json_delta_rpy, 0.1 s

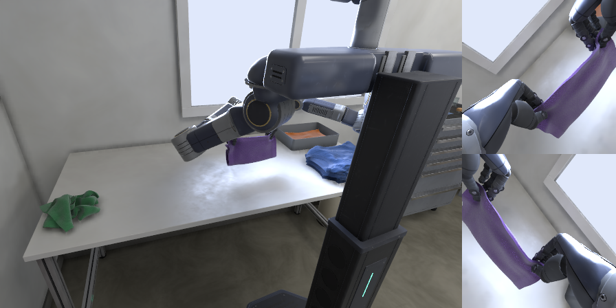R 577 -133 989, 2 1 -100, 93 36 2, 1, tips 16 35 124, 22 53 126, 3 51 127, -13 47 122, -28 49 109. L 572 70 991, 2 0 -100, -96 29 -2, 4, tips 17 -34 125, 22 -52 126, 3 -52 127, -12 -47 122, -28 -48 109. Base. Camera -428 544 1491, 81 -37 -46, -40 -91 4

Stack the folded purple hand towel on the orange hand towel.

{"right": {"position": {"x": 2.6, "y": -6.6, "z": 7.5}, "grip": 0.00}, "left": {"position": {"x": 1.9, "y": -6.3, "z": 7.4}, "rotation": {"roll": -0.1, "pitch": -0.2, "yaw": -0.1}, "grip": 0.00}}
